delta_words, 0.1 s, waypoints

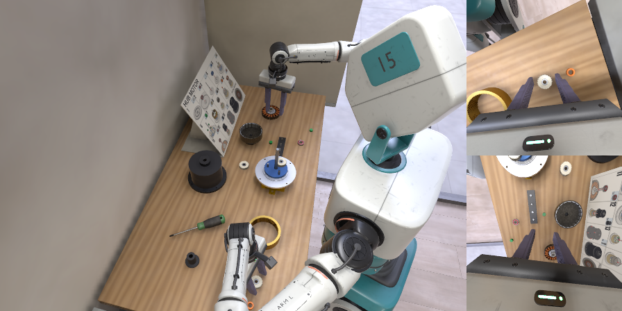R 135 890 1021, 0 100 0, -90 0 44, 48. L 38 1031 380, 18 98 -11, -49 0 -87, 58. Base. Camera 1052, -3 75 66, 100 4 0

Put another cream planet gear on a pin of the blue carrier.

R right 0 tipaway 1 tipright 1 L down 4 tipaway 0 close 40 B500500500
